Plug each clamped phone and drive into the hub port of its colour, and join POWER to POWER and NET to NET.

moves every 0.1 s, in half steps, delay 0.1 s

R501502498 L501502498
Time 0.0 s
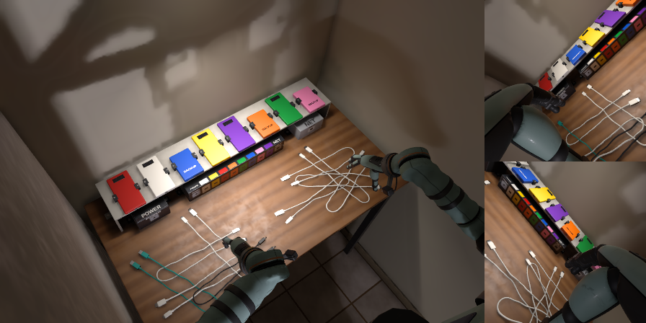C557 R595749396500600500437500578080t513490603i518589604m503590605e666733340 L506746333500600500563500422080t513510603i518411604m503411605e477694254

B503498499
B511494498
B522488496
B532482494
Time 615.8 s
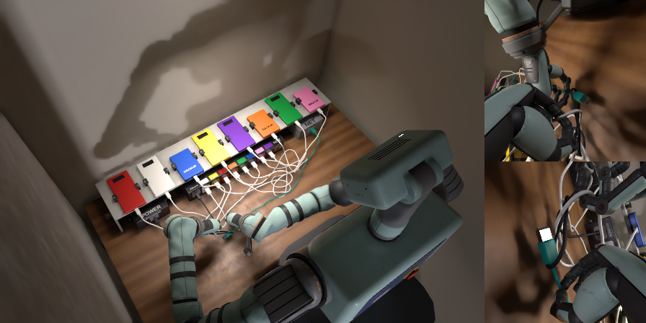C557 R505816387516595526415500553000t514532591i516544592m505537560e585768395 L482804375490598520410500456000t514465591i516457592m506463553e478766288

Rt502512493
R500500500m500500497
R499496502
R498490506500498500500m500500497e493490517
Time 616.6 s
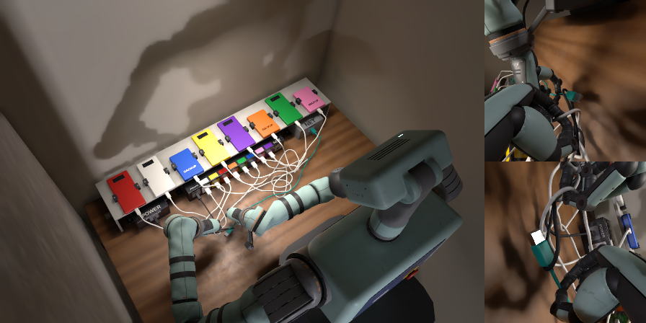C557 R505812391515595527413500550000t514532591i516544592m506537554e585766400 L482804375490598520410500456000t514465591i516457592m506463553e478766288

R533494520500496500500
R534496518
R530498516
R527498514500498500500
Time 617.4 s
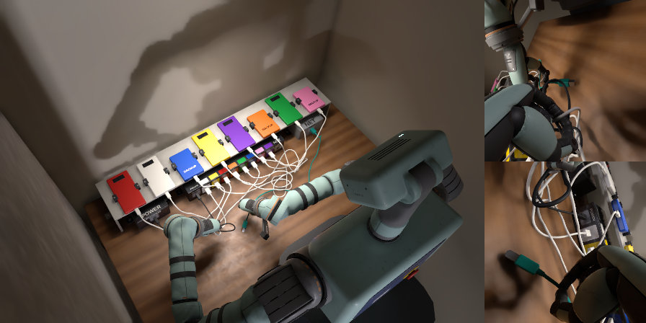C557 R515810397514595527411500547000t514532591i516544592m506538553e596768408 L482804375490598520410500456000t514465591i516457592m506463553e478766288

R503502499
hold
hold
hold
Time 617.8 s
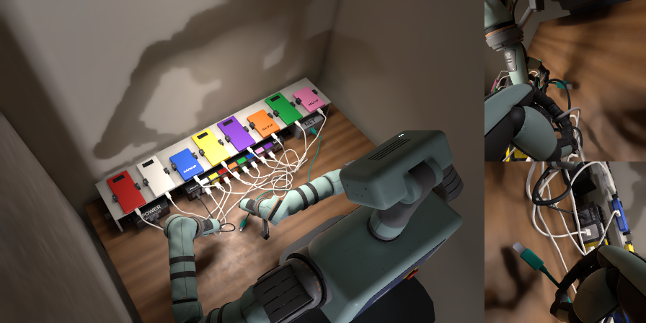C557 R515810397514595527412500547000t514532591i516544592m506538553e596768408 L482804375490598520410500456000t514465591i516457592m506463553e478766288

hold
hold
hold
hold
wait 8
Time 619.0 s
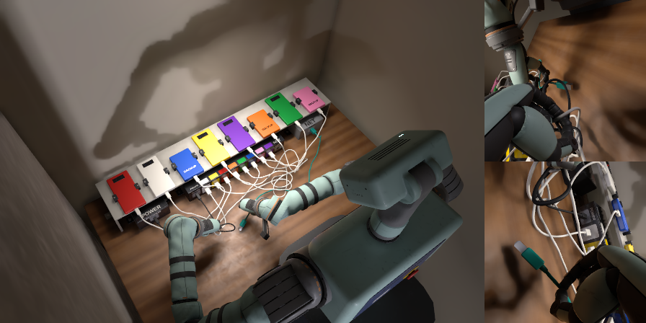C557 R515810397515595527412500547000t514532591i516544592m506538553e596768408 L482804375490598520410500456000t514465591i516457592m506463553e478766288

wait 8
R516496494500504500500 Lt502492495
R537492489500510500500e523516491 L503500499t501499497i501501497m500500502
R566488489502518501500e546528483 L509500504500498500500t500509499i499489499m500500505
R589488493500526500500e567540469 L515498510t500517501i498482500m500502507
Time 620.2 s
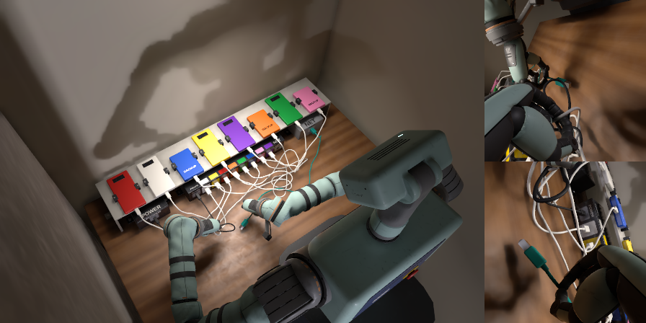C557 R519809396515595526413500550000t514532591i516544592m506538553e599769407 L482804375490598520410500456000t514465591i516457592m506463553e478766288

R601492511501532498500e579538466 L524494521500494500500t499516500i497482500m500501507
R602498528501534498500 L533490530500492500500i498486500m499500507
R598504540501534498500 L533484533500492500500t500505499i498491499m499499506
R598506548501534498500e583514481 L532476531500490500500
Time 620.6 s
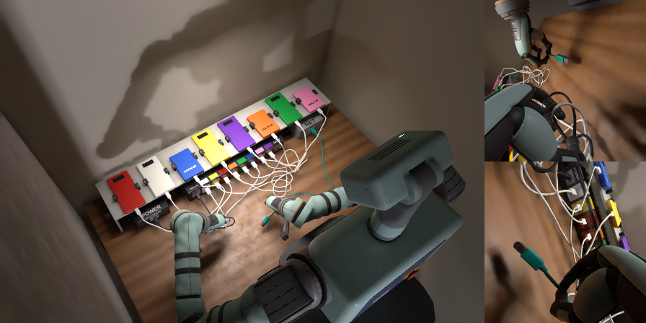C557 R540806398520595522426500568000t514532591i516544592m506538553e616777401 L486802379489598519412500452017t513481590i514438591m506464561e479768291

R597506549501534498500e581506488 L528468526500490500500m500499502
R597506549501534498500e578500485 L525464524500492500500i499498500m500500499
R595508548501534498500e577496483 L518464520498494499500t500497500i500503500m500500497
R594510547501536498500e573494482 L513466513498496499500t500500501i500502500
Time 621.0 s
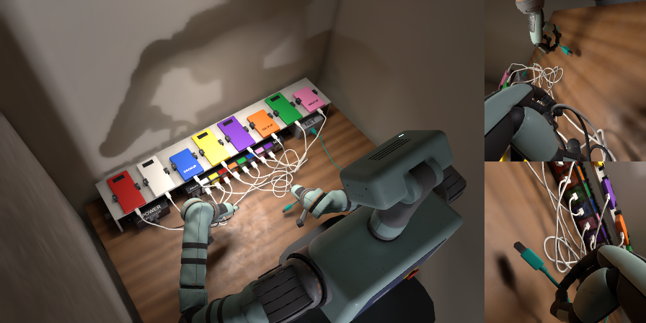C557 R561807409526595516446501584000t514532591i516544592m506538553e634779398 L492795386488598518416500446022t514483590i513433591m505463565e478767297

R584520543501536498500 L509474508500496500500i501505500
R568528535501536498500 L505484503t500500499i500501500
R543526519501528498500 L502494501t500496498i500503499m500500498
R519522508501518498500 Lt500501500i500501500m501500500
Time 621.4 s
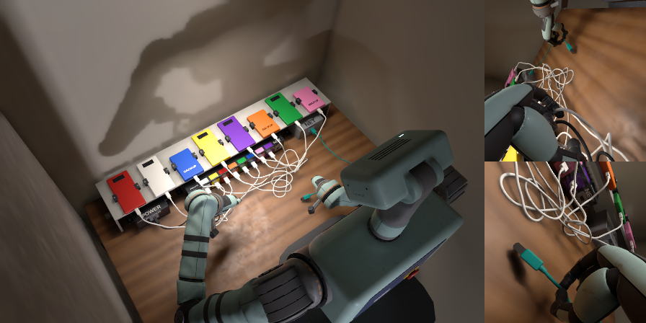C557 R579811418529595508471501596000t514532591i516544592m506538553e648777394 L494789388488598517418499443019t514482591i514437591m505463562e476765300

R506514502 Lt500499500i500504500m500500499
R502506501502502501500 Lt500502501i500501501m500500501
hold
hold
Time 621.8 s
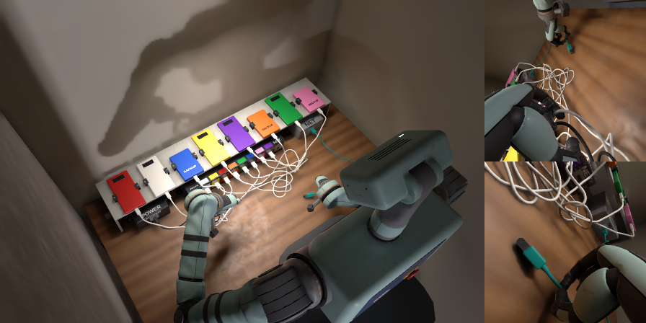C557 R582814419530595506479500598000t514532591i516544592m506538553e648778392 L494789388488598517417499444017t514481590i514440591m505463561e476765300

Lt500501500
hold
hold
R500502500
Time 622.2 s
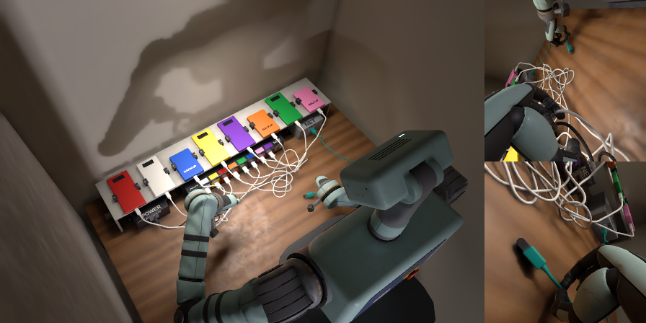C557 R582814419530595507478500598000t514532591i516544592m506538553e648778392 L494789388488598517417499444018t514482590i514439592m505463562e476765300

Li500499499
hold
hold
hold
R499504497515500503500 L501506498t499506500i499494500
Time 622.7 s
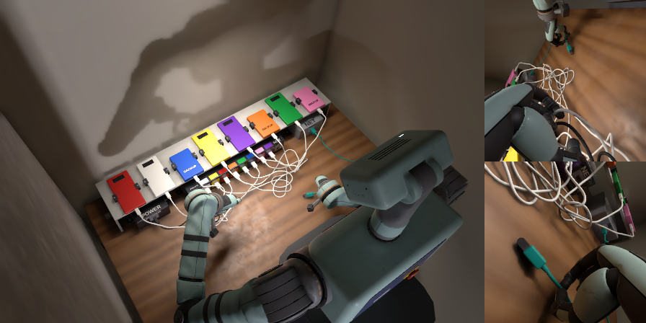C557 R582814419530595507478500598000t514532591i516544592m506538553e648778392 L494789388488598517417499444019t514482590i514438591m505463562e476765300

R501506496532500507500e509494508 L499512497t499511503i499487503
R502508494538500509500 L498514496t499515509i499478510
R503512492536500508500 L497516498t500515512i500483513
R503514492534500506500 L497516498t501511511i500493510
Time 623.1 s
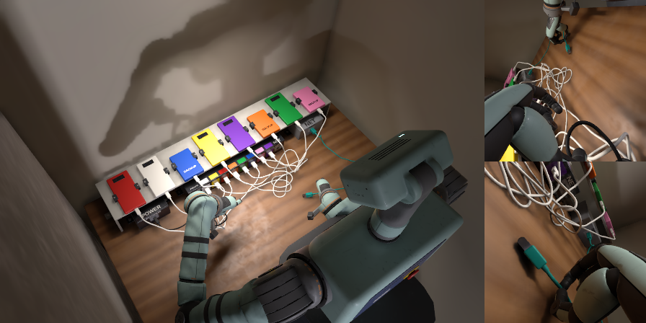C557 R582815419526592528479477595000t514532591i516544592m506538553e650777393 L494791387488598517417499444039t513494597i512421599m505463562e476766299

R503514492532500507500 L498516496t501507505i501500504
R503514492518500505500 L499514497t499503502e509508497
R502512494 L499510497t499501500i500501500e507508500
Lt499501500e503502499
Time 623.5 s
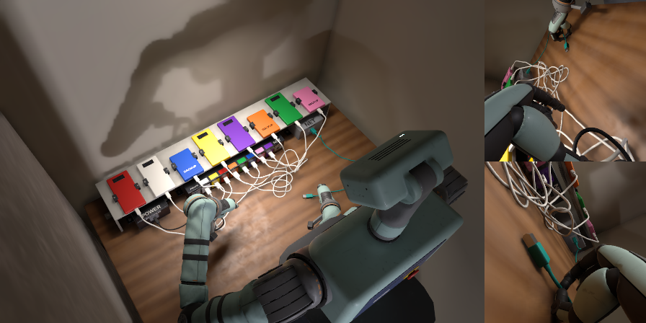C557 R582817418522587545480459589000t514532591i516544592m506538553e650778391 L493794387488598517417500444050t513503605i513417605m505463562e478767299

hold
hold
hold
R500504500496500499500 L496482502
R500502500492500497500t501507495i501494495m500500501 L488458504498498499500
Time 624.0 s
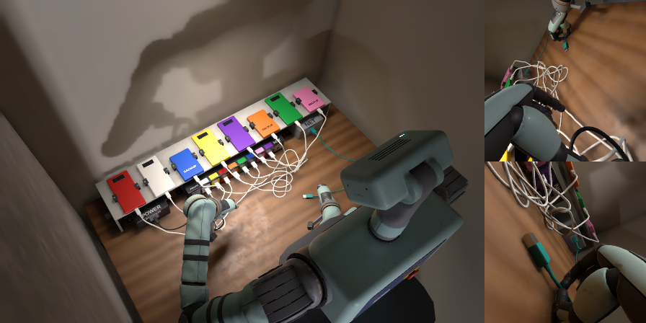C557 R582817418522587544480459589000t514532591i516544592m506538553e650778391 L493794387488598517417499444051t513504604i513418605m505463562e479768298

R500500500492500497500t500497499i499505499m500499503e500498507 L470432509497492498500
R500498500491500499500t500490500i499513499m500499508e500498507 L452412513495488497500
R500496500485500497500t500488501i498514500m500499505 L439406519495482494500
R502490501479500495500i499511500 L429410522493478493500
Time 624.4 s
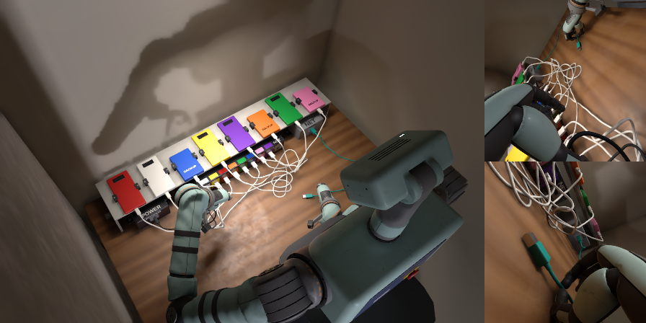C557 R582817418523589539480465592000t514530590i515548591m506537556e650777392 L487780389488598514421499439051t513504604i513418605m505463562e469759302

R501476503473494494500t500496500i499504501m500500503 L427420523493478493500e458436530
R501462503467488492500i500501500 L432432521495480494500e469448527
R501450503468480490500e505490521 L451454515495486497500e479462520
R499448502472474491500 L471474507497490498500
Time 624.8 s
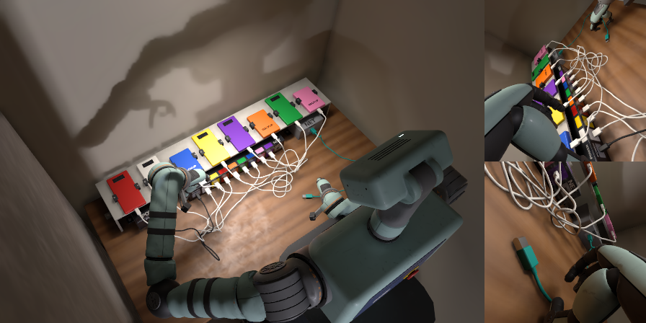C557 R582812418526594521474486596014t514521591i514558592m506536561e651777393 L471761394492599507431500427051t513504604i513418605m505463562e460745309

R499468502485482494500 L488488504
hold
R501500498
R501502498500500500500
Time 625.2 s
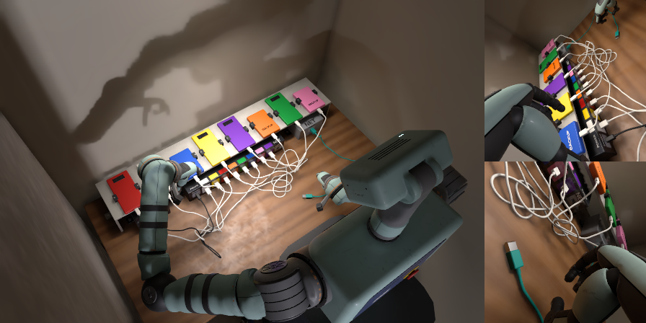C557 R582804418529595512462500592014t514521591i514558591m506537562e652775396 L467758395493600505435500424051t513504604i513418605m505463562e458742310

hold
Rt500502500i500498501
R499500502500492500500t500503499i500498500
R495498504500480500500t500501500
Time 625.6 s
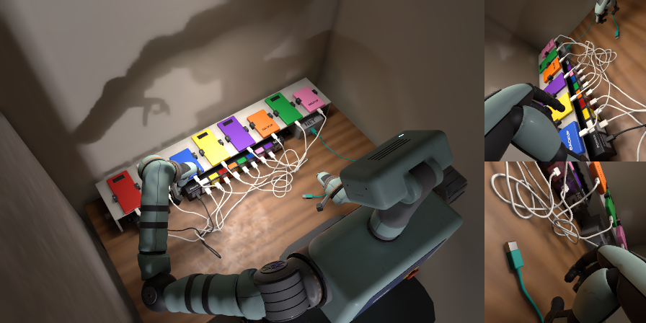C557 R581804418528595512461500592013t514522591i514557592m506537562e652775396 L467758395493600506435500424051t513504604i513418605m505463562e458742310

R489498505500464500500
R487498505501450498500e523438583
R489496502501444498500
R493498500500442500500
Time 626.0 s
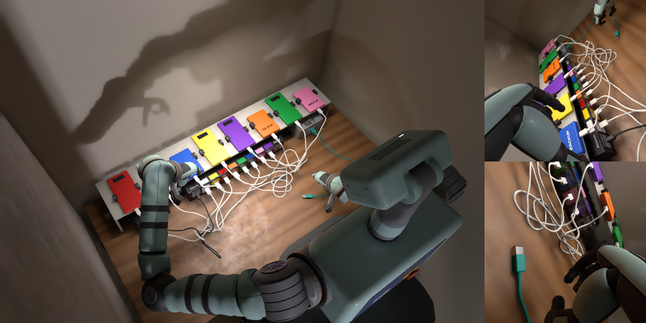C557 R579803419525595521435500576011t514522591i514556591m506537562e655767409 L467758395493600506435500424051t513504604i513418605m505463562e458742310

R495500497500446500500
R497502493500452500500
R498502492500464500500
R501502496500478500500
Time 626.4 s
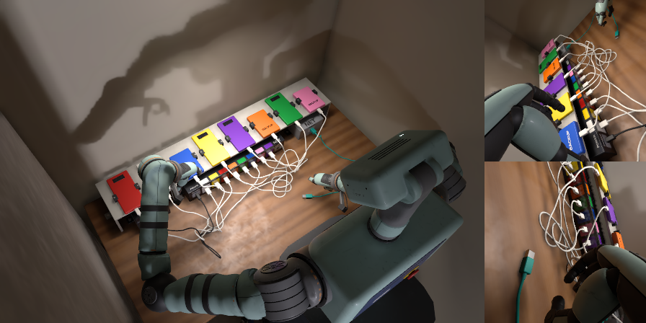C557 R577803419515594530411500546011t514522591i514556591m506537562e660752421 L467758395493600506435500424051t513504604i513418605m505463562e458742310

hold
R501502498497498501500
hold
R501500498500500500500
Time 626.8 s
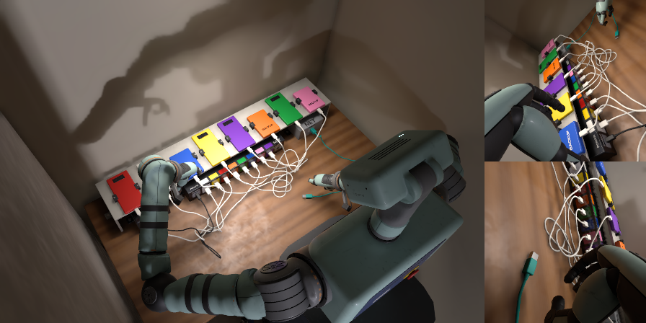C557 R577803419513595530408500540011t514522591i514556591m506537562e661749423 L467758395493600506435500424051t513504604i513418605m505463562e458742310

hold
hold
R498502499e512524472
Re524552436
Re526564416
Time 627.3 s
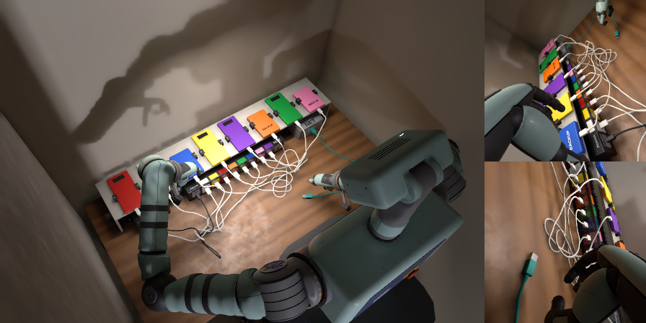C557 R577803419513595530408501540011t514522591i514556591m506537562e662751420 L467758395493600506435500424051t513504604i513418605m505463562e458742310

Re518566406
Re509566397
Re498562390
Re485558383
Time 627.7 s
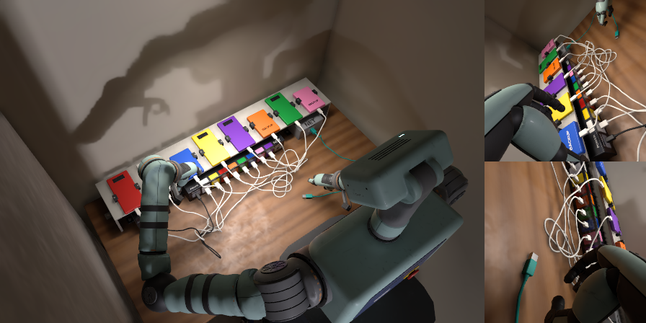C557 R577803419513595529408501540011t514522591i514556591m506537562e666765400 L467758395493600506435500424051t513504604i513418605m505463562e458742310

Re472552382
Re461546384
R503502499e468528423
Re487510469
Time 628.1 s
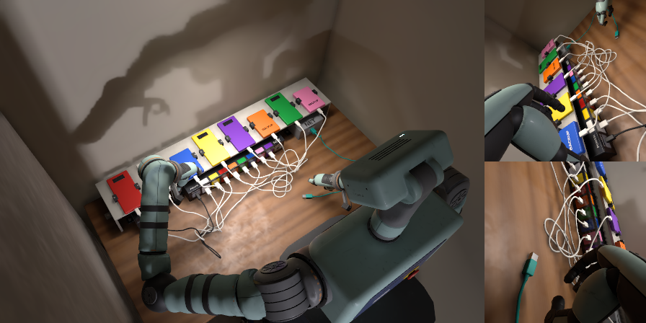C557 R577803418513595529408500540011t514522591i514556591m506537562e660777374 L467758395493600506435500424051t513504604i513418605m505463562e458742310

R500502500
hold
hold
R498498496502490501500
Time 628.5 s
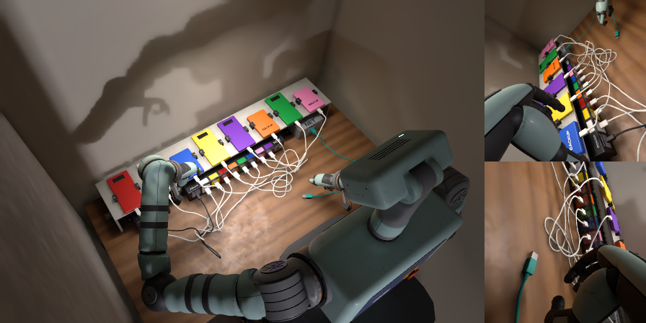C557 R577803419513595530408500540011t514522591i514556591m506537562e659778371 L467758395493600506435500424051t513504604i513418605m505463562e458742310

R493494495503476499500
R482490490504460501500
R471488482504446501500
R460490477504438501500
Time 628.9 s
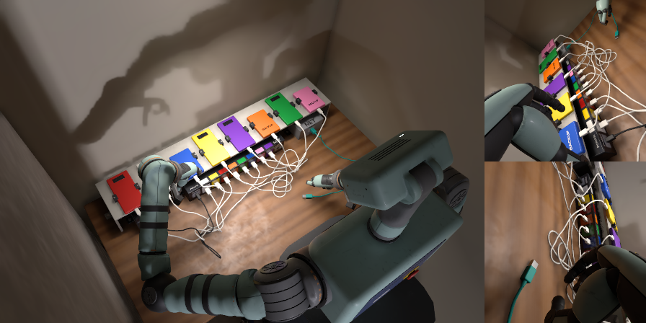C557 R574801417506594535402500518011t514522591i514556591m506537562e662776377 L467758395493600506435500424051t513504604i513418605m505463562e458742310

R454490476504436501500
R455492477504436501500
R462494481504434501500
R475494490503434502500e492454586
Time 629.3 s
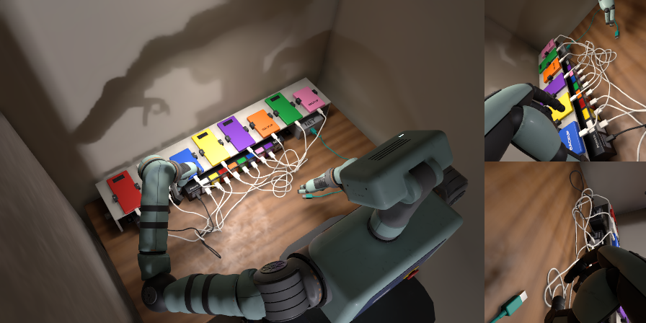C557 R564799412488592537405500469011t514522591i514556591m506537562e662770396 L467758395493600506435500424051t513504604i513418605m505463562e458742310

R489496498503434502500
R504498508502434504500
R515500517502434504500e504432568
R523502523502434504500e501444552
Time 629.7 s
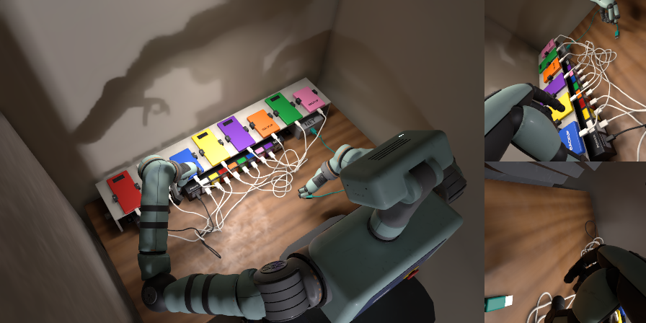C557 R562798412469591529432501427011t514522591i514556591m506537562e661758415 L467758395493600506435500424051t513504604i513418605m505463562e458742310

R526504525502434504500e495458540
R521508522501440506500
R514512515501448506500
R508512506501462503500
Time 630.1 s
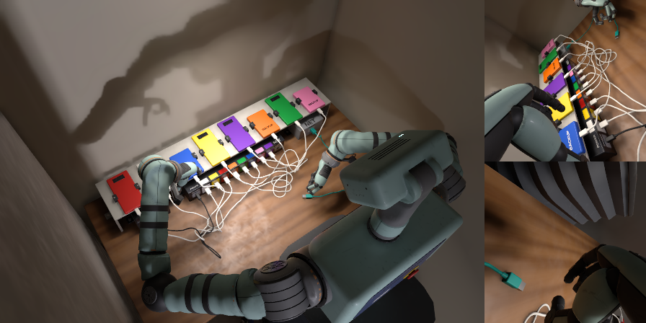C557 R566799417456589513472500404011t514522591i514556591m506537562e660749424 L467758395493600506435500424051t513504604i513418605m505463562e458742310

R504510501501476503500
hold
R501502498500498500500
hold
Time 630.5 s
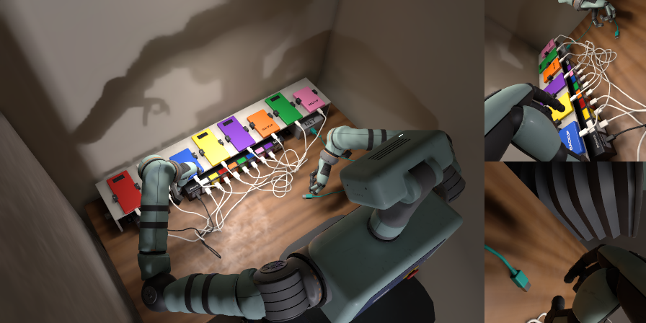C557 R567800417453588506488500401011t514522591i514556591m506537562e657749425 L467758395493600506435500424051t513504604i513418605m505463562e458742310

hold
R506532495501502498500t500499500i500502500
R511562491501506498500
R511570491501506498500t500499500
R508564491501504498500
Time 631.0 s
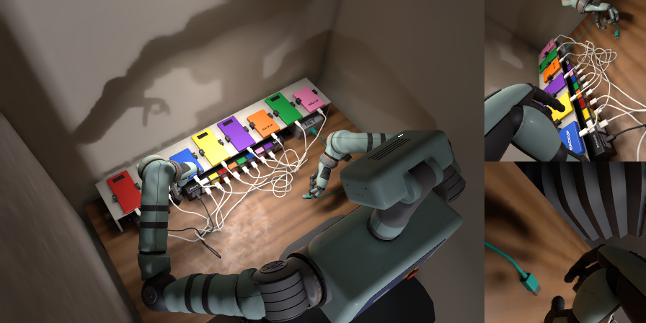C557 R568807417454588507486500401013t514522591i514558591m506537562e658752423 L467758395493600506435500424051t513504604i513418605m505463562e458742310

R506548492
R503532495500502500500
R501520498
R502512501
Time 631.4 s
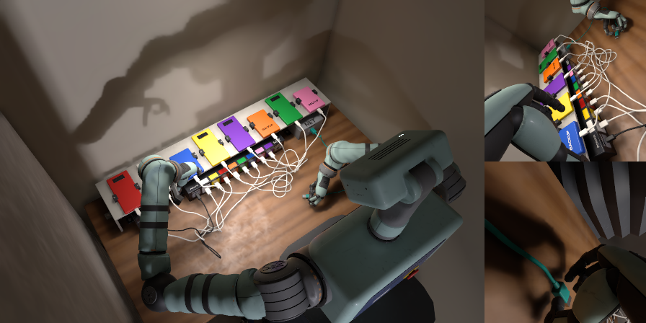C557 R569818415454589508484500401013t514521591i514558591m506537562e657757419 L467758395493600506435500424051t513504604i513418605m505463562e458742310

hold
Ri500499501 L501502498
hold
Rt501499500
Rt501502501i500498501
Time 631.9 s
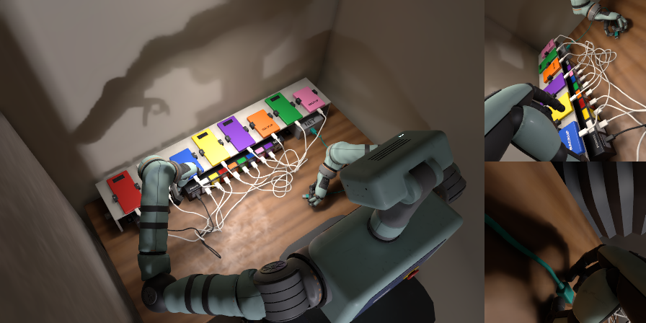C557 R569818415454589508483500401013t514521590i514558591m506537562e657757419 L467758395493600506435500424051t513504604i513418605m505463562e458742310

Rt501505500i501496500
Rt501504500
Rt501503500i501495500
hold
Rt500502500i500496501
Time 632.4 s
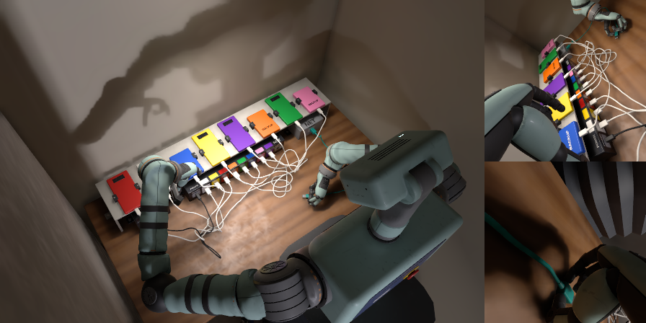C557 R569818415454589508483500401008t514525590i515555591m506537562e657757419 L467758395493600506435500424051t513504604i513418605m505463562e458742310

Ri500496501
Rt500502500i500496501
Rt500502501i500496501
Rt500501499i500498499
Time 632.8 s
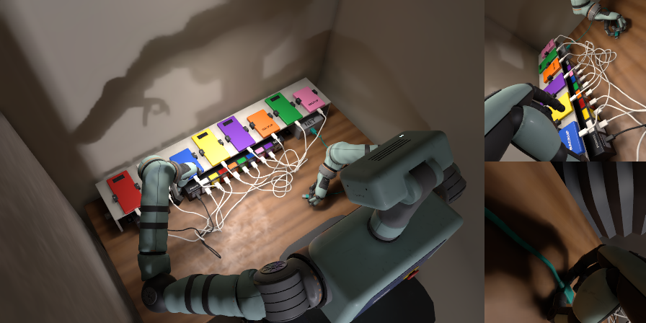C557 R569818415454589508483500401005t514526590i515552591m506537562e657757419 L467758395493600506435500424051t513504604i513418605m505463562e458742310

Rt502508496i502492496m500500498
Rt502515491i503485491m500500497
Rt503517491i504484491
R503500499t502517491i503483490m500500497
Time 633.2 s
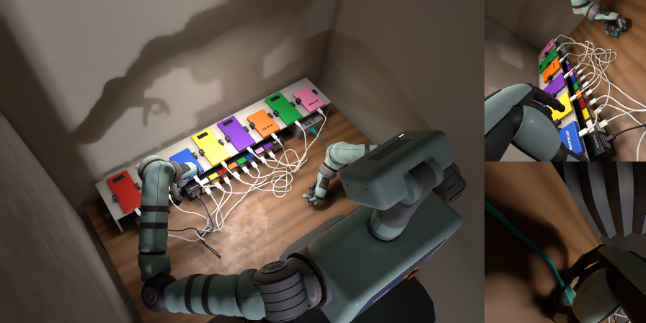C557 R569818415454589508483500401003t515528589i516551590m506537560e657758419 L467758395493600506435500424051t513504604i513418605m505463562e458742310

R502494501m500500497
R500482500t502516491i504484490
R501472498t501512494i502488493m500500497
R501480498t500508496i501492496
